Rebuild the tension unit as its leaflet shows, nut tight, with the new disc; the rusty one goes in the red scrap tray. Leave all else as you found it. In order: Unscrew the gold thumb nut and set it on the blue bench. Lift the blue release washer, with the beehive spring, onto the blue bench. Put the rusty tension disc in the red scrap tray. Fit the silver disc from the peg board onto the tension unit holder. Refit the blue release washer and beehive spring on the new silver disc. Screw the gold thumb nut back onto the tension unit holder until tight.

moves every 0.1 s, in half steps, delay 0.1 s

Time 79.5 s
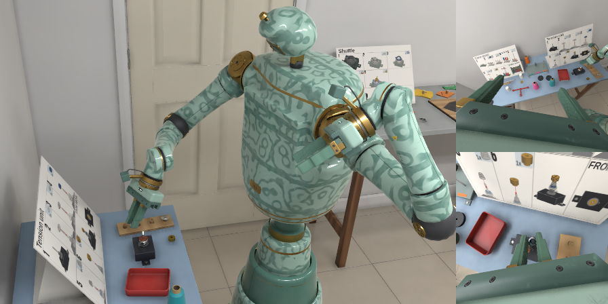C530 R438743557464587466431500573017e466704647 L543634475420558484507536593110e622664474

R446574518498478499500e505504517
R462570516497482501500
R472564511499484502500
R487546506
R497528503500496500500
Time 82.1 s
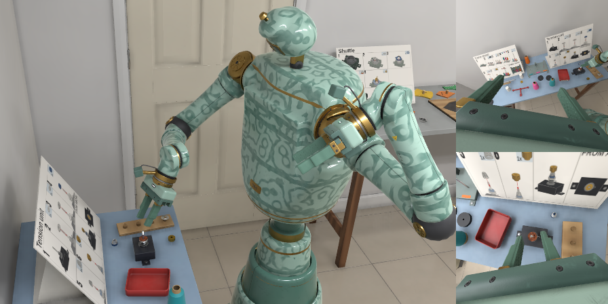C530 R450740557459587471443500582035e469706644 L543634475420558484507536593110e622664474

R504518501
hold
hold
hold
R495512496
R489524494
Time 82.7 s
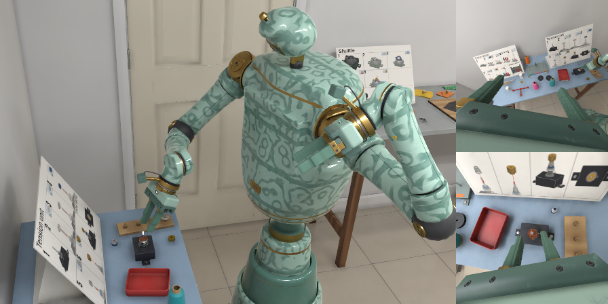C530 R451744557458587473446500584035e471709643 L543634475420558484507536593110e622664474

R488530491
R488528491
R489524494
R493520495
R497512497
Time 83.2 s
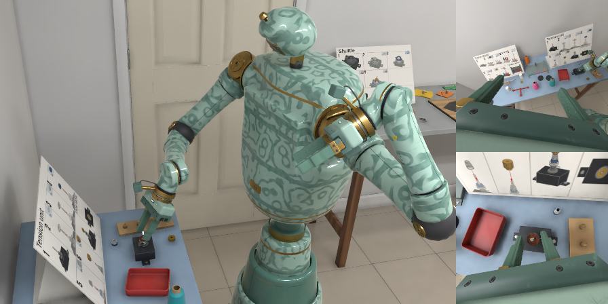C530 R448751555458587473446499584035e472709641 L543634475420558484507536593110e622664474

R498504499
hold
hold
R500500500500500500486
hold
hold
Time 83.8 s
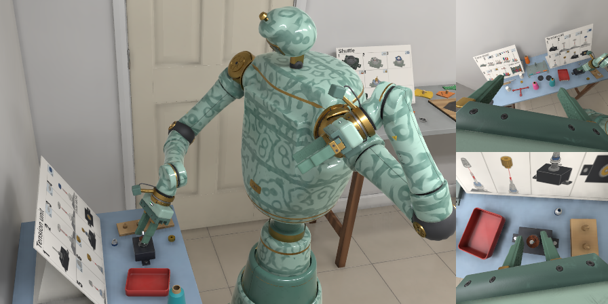C530 R447753555458587473446500584026e472709641 L543634475420558484507536593110e622664474

hold
R501498503498500499500
R499496502488500493496
R499492502480500486500
R499488502478500485500
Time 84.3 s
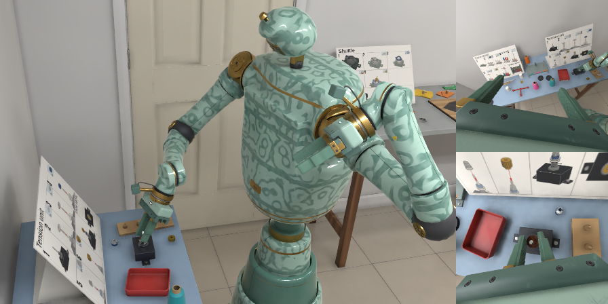C530 R447752555461586468446506584024e472709643 L543634475420558484507536593110e622664474

R500482500485500490500
R500476500498500499500
R500470500510500508500
R500464500
R504464501506500502500
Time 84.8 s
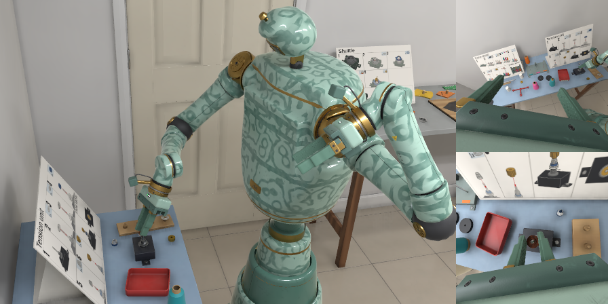C530 R447746555463586464446511583024e470707646 L543634475420558484507536593110e622664474

R512474507508500503500
R520486514512500507500
R526496516512500509500
R526502516510500508500
R515502510
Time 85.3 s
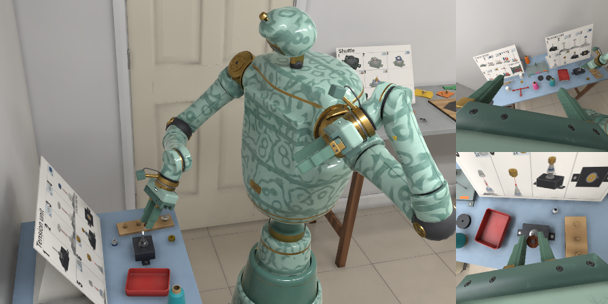C530 R452742558459586471445502584024e469707644 L543634475420558484507536593110e622664474

hold
hold
R486498491
R475500482
R473506481
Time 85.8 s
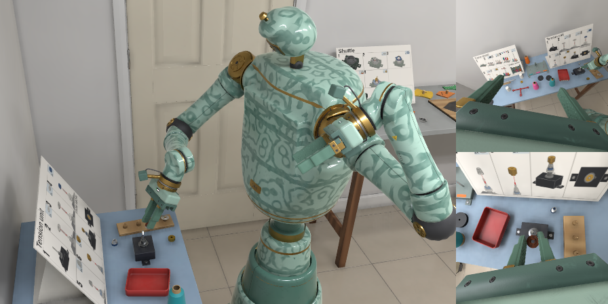C530 R451742557458586473445500584024e470707643 L543634475420558484507536593110e622664474

R481510489
R489510496500500500500
R496510499
R500514500
R502520501
